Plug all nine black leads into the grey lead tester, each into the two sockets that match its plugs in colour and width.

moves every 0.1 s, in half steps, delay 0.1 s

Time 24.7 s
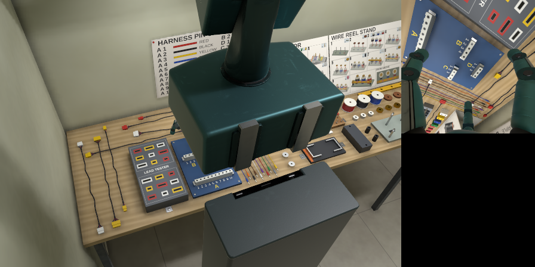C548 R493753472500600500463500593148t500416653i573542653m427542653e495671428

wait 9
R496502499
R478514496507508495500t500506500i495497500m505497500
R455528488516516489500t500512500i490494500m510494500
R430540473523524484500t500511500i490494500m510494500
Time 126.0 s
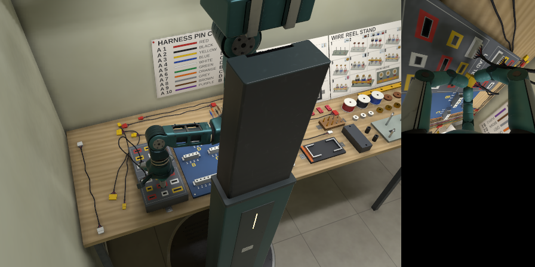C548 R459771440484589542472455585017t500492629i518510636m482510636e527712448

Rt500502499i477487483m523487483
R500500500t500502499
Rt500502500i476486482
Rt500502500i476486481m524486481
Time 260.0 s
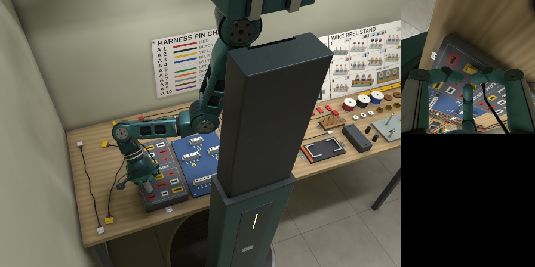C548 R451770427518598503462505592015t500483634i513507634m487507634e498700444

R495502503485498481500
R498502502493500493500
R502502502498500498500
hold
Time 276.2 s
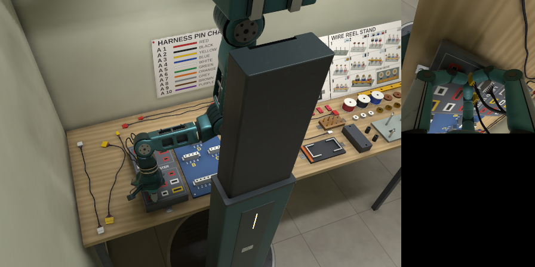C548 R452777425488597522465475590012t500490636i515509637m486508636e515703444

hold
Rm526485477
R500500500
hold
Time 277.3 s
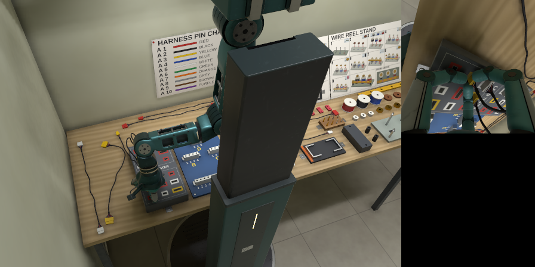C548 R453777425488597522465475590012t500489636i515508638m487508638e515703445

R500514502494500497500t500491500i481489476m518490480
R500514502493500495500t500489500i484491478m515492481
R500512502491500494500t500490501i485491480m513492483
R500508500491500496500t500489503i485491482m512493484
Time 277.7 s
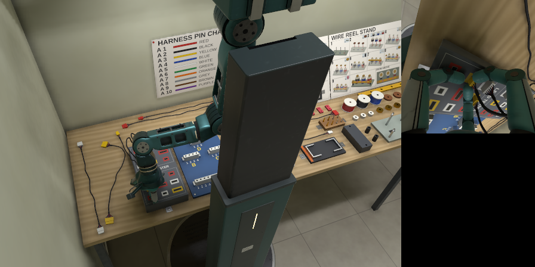C548 R452778425491598518464480591017t500484633i515509634m486508634e514702444

R500506500491500496500t500489504i486492484m512493487
Rt500490505i486492486m511494489
Rt500491506i487492488m511494491
Rt500491507i488493489m510494492
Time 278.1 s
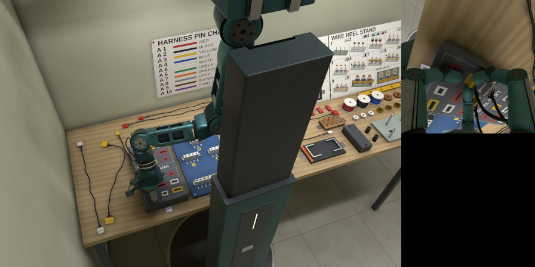C548 R452778425493599511464487592020t500479633i515509632m486508631e513702445

Ri488493490m509495493
Rt500490507i489494490m508495494
R502504498t500490508i490494492m507496495
Rm506496496
Rt500489509i491495494m506497497
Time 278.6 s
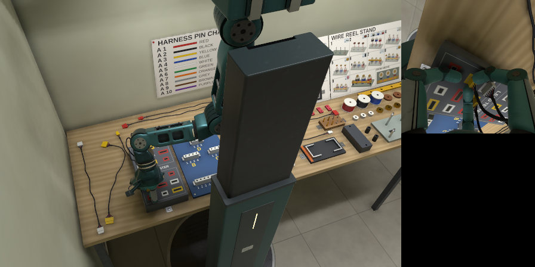C548 R452778425493599511464487592021t500479634i515509632m485508632e513702445

Ri492495494m505497497
Ri493496495m504498498
Rt500489508i494497496m503498499
Rt500488508i495497496m502499499
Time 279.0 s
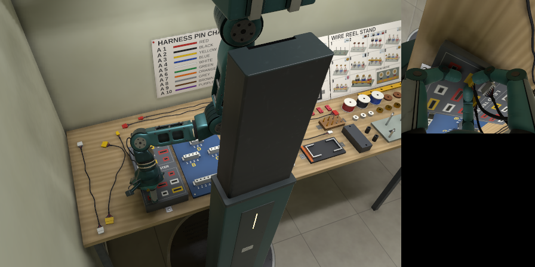C548 R452778425493599511464487592021t500478635i515508633m485509633e513702445

Ri496498498m501499500
Rt500488508i497498498m501500500
Ri498499499m499500501
Rt500489508i499499500m499501501
Ri500500501m498501501
Ri501501501m497502501
R502506498504500501500t500489507i502501502m496502502
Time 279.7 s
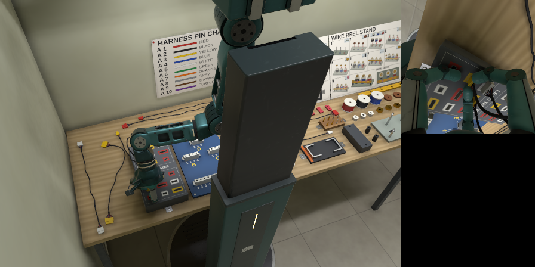C548 R452777425493599511464487592022t500477637i514508634m484509635e513702445

R502484498513500504500i504502502
R505462497521500508500i504502502
R506462491517500507500t500497501i503502501
R507472483t500507495
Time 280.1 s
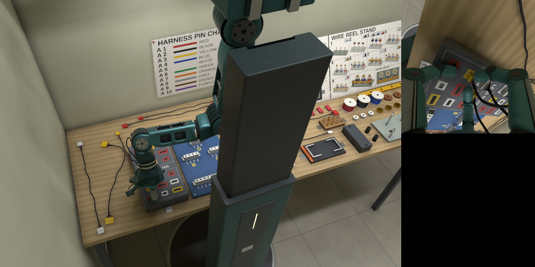C548 R452773425490598519464479591034t500468643i518510636m481511637e516703445

R511476474t500509494
R513472464t500507495
R514470458
R514472458
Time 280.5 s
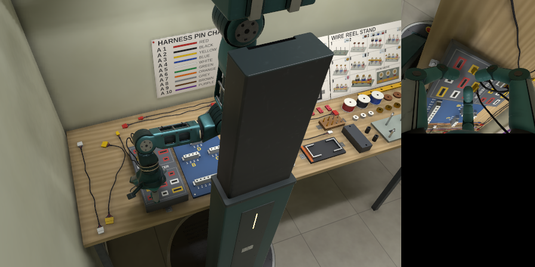C548 R455767420488597522464475590030t500476637i519511636m480511637e517703445

R509484473t500501500
hold
hold
hold
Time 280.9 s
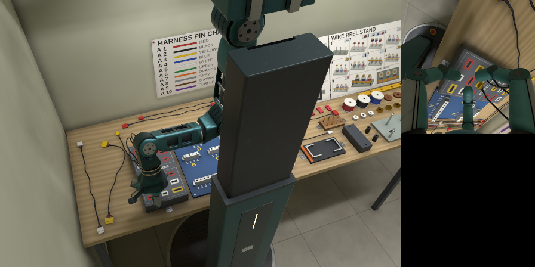C548 R457763414488597522464475590029t500477637i519511636m480511637e517703445

hold
R487480506504492509500
R471456513509482520500t500502499i497498499m503498498
R460434521513474529500t500502500i499500500m501499500
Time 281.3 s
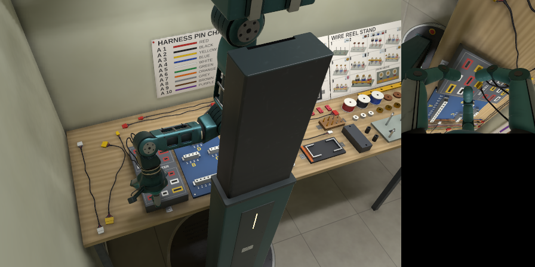C548 R455761414485596523463473589029t500477637i519511636m480511637e517703445

R450420527518468536500t500502498i497498498m503498498
R446414531522466537500t500500501i501500501m500500501
R448414531524468535500t500500501
R445416535526466533500
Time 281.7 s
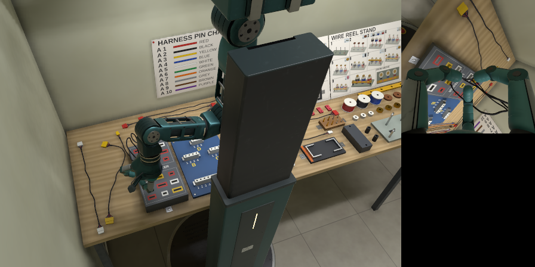C548 R444745420457586527453453575024t500479636i517510635m483510635e518703445

R442424538529464532500
R441438542531462528500
R443454542535458521500
R446468541534456514500
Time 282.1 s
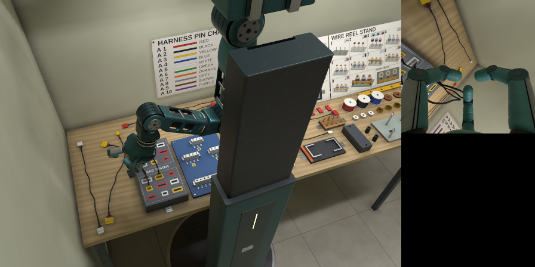C548 R431728428431567528450429549025t500479637i518511637m482510637e518703445

R450478540533458508500
R454486538532458504500
R457488537531456500500
R459490535527456497500
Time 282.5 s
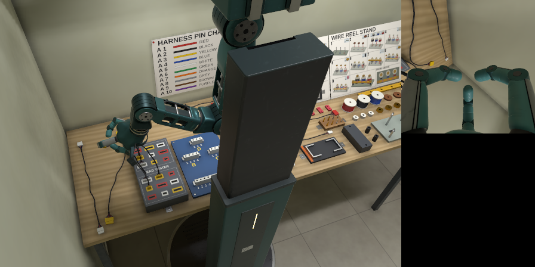C548 R420722437419556518445417512025t500479637i518511637m482510637e515703444

R461490534525456494500
R464490532524456492500
R468490533524456492500
R472488533522454492500
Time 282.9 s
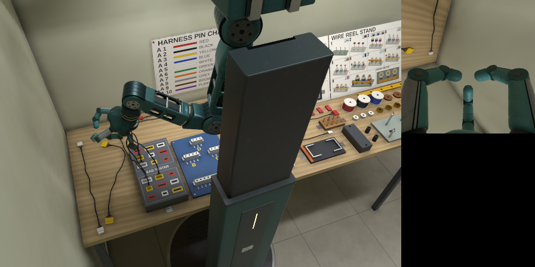C548 R411720444418558501444420477025t500479637i518511637m482510637e507702445

R474488532520454491500
R479488527518460493500
R486490520513470494500
R492494511509484498500
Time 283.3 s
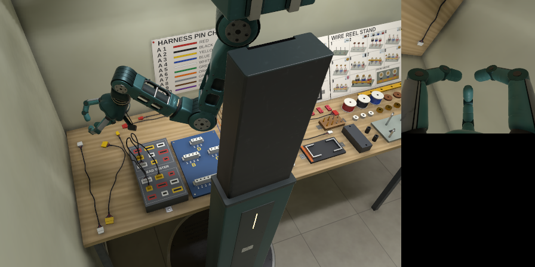C548 R406717451424563484452429449025t500479637i518511637m482510637e499700447

hold
hold
R502500498
hold
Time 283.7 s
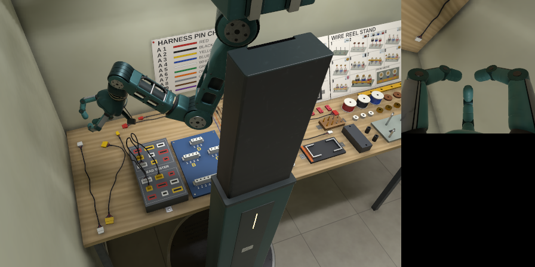C548 R405717452426565480455432443025t500479637i518511637m482510637e496700448

R500510500e500510500
R500526500e500526500
R500542500e502538500
R500548500e504542501
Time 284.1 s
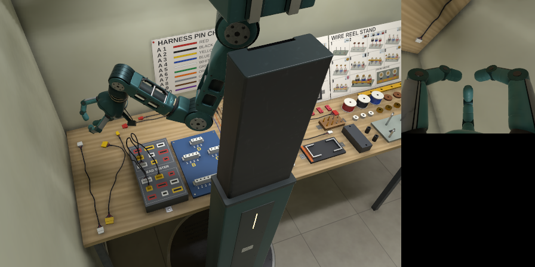C548 R405720452426565481455432443025t500479637i518511637m482510637e497702448

R500548500e504542501
R500542500e500542500
R500528500e494540501
hold
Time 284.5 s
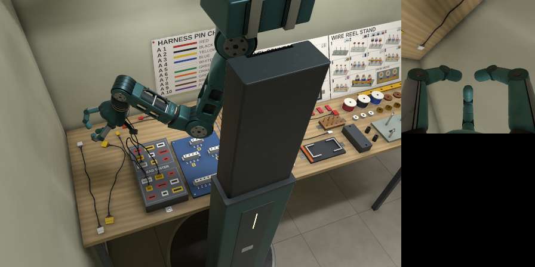C548 R405730452426565481455432443025t500479637i518511637m482510637e497711447

hold
hold
hold
hold
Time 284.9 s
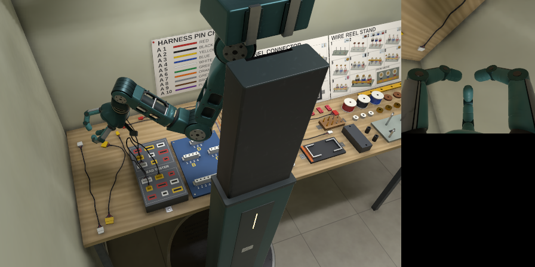C548 R405731452426565481455432443025t500479637i518511637m482510637e497714448

R498500512508490499500
R496500524519478497500
R494498531529466495500
R495498540538458493500
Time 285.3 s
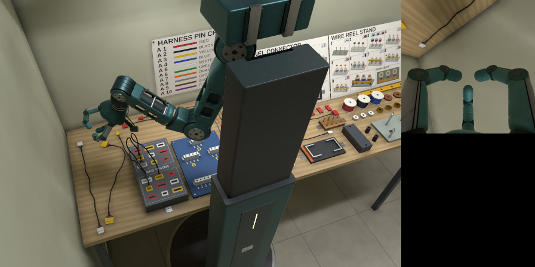C548 R404731455429568479461438432025t500479637i518511637m482510637e496714448

R496500544543458490500
R498504544545460486500
R500510545546462482500
R502518547549466478500
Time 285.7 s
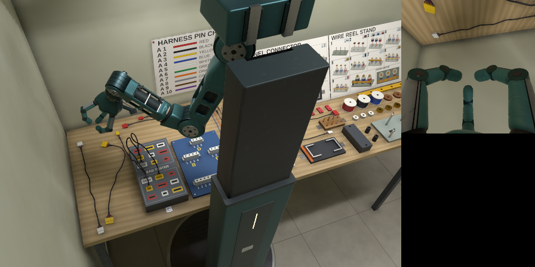C548 R404732465443580482483467407025t500479637i518511637m482510637e491712450

R503534549551472477500
R505552550551476477500
R507570550551478477500
R509584552553480477500
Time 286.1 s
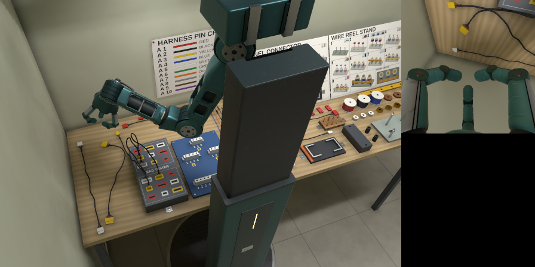C548 R405741476460592504501505400025t500479637i518511637m482510637e489712449

R511596551553478477500
R514602547549476478500
R516606546542472479500
R519604542536470480500
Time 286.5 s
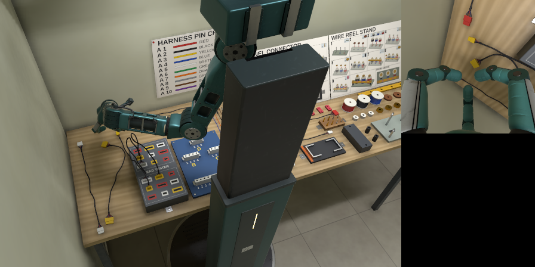C548 R408762488474591533522539411025t500479637i518511637m482510637e492713448

R517580530525476486500
R513550517514482492500
R507524507507490497500
hold
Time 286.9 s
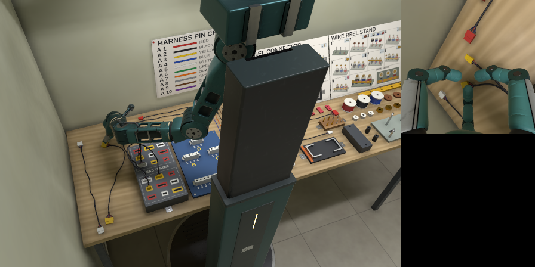C548 R411776495477587543541549423025t500479637i518511637m482510637e494713448

hold
hold
R497522526500498500500
R493544548500496500500
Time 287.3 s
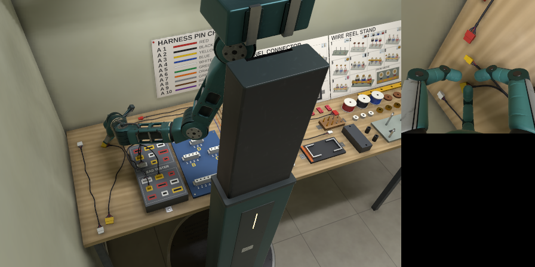C548 R411777495476587544541550424025t500479637i518511637m482510637e494713448

R492546545500496500500
R495536530500496500500
R497524514
R499514504
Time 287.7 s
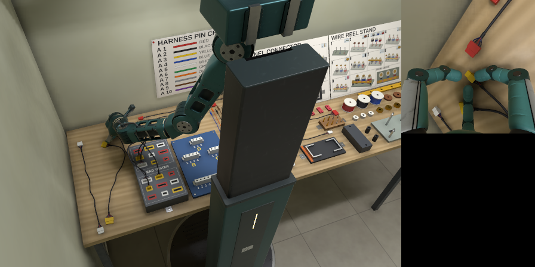C548 R410786504475587543544550425025t500479637i518511637m482510637e487711453

R500506500
R500504498
hold
hold
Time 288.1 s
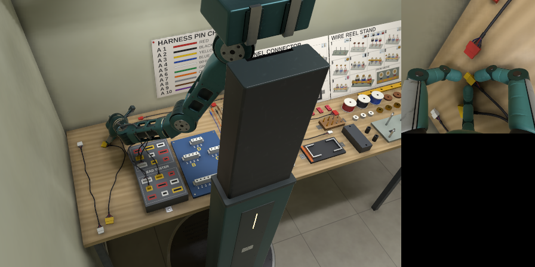C548 R409787504475587543544550425025t500479637i518510636m482510636e485710453

Rt500503500i498499500m502499500
Rt500505500i493496500m504498500
Rt500505500i492495500m504498500
Rt500505500i496498500m504498500
Rt500504500i500500499m501500500
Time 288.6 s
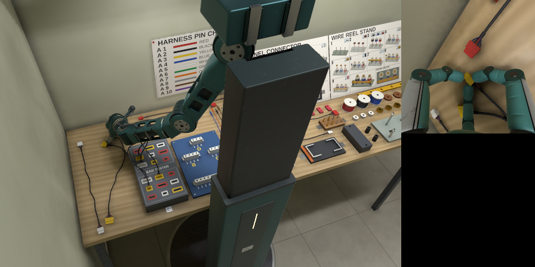C548 R409787504475587543544550425016t500484637i513508637m485509637e485710453

Rt500502500i499499499
R502502500500500500500t500502497i493496496m506497496
Rt500506494i487493491m512493491
Rt500510491i481489484m518490485
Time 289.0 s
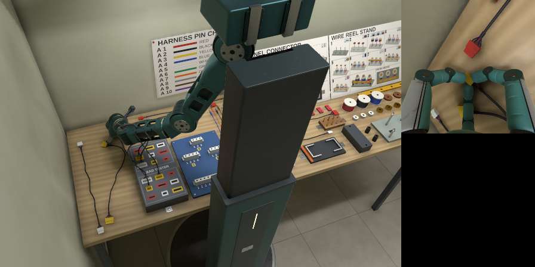C548 R409787504475587543544550425014t500487636i513508637m485509637e485710453

Rt500509493i480488483m520489484
Rt500505497
Rt500501501
hold
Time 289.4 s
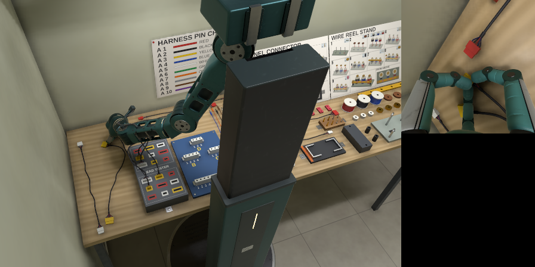C548 R409787504475587543544550425007t500498627i513507637m485509637e485710453

Rt500499502i481489484m519489485
Rt500498501i483490485m518490486
Rt500498501i484491486m517490487
Rt500498501i485491487m516491488
hold
Ri484491487
Rt500500499i484491486m517490487
R502498500i483490486
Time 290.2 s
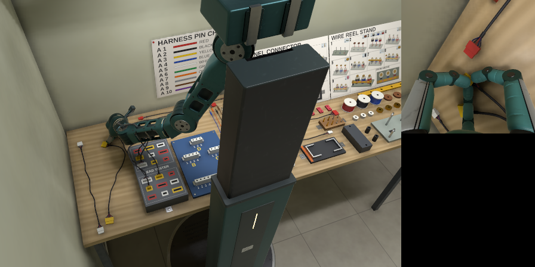C548 R409787504475587543544550425009t500495631i513507637m485509637e485710453

R502490500t500501499
R500476500i482490485m518490486
R498464498t500501499i482490484m519489485
R498446491506502503500t500501500
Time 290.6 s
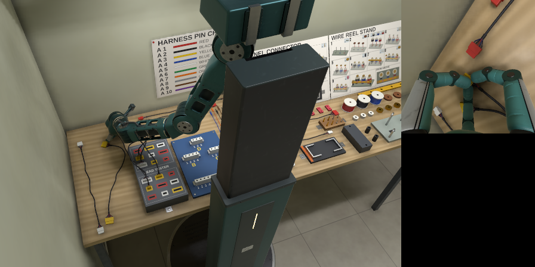C548 R410784504475587543544550425008t500496629i512507637m484509637e488711453

R497428483511504506500i482490485m518489485
R496414475513506508500
R495406471513504508500t500499500i483490485m518490486
R494406464511502508500t500499501i484490486m517490487
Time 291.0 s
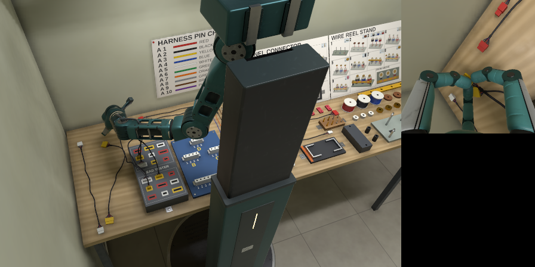C548 R409767500472582550539557428007t500497629i512507637m484509637e494713449

R495410458511498508500t500499501
R496412453513494508500
R498416447517492507500
R496418442517488509500i484491487
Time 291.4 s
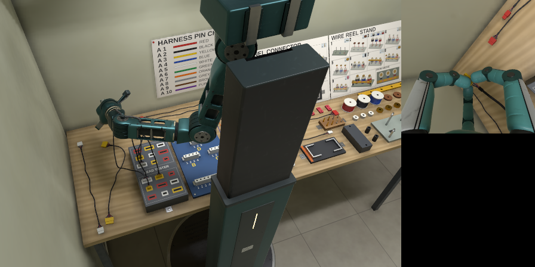C548 R408747490466575556537566435008t500496630i512507637m484509637e500715446

R497418440516488511500
R501418441518488511500m516491487
R507420440518488513500t500499500
R517424440518492513500
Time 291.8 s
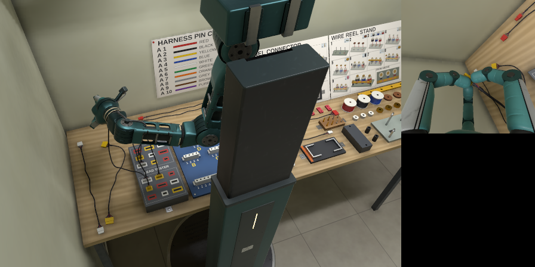C548 R407729477455564562537577448008t500495630i512507637m484509637e504716443

R525426440518494511500
R533428441516494511500t500501499i483490486m517490486
R539428442514496511500t500502499i483490485m518489485
R545430445512500510500i482490484
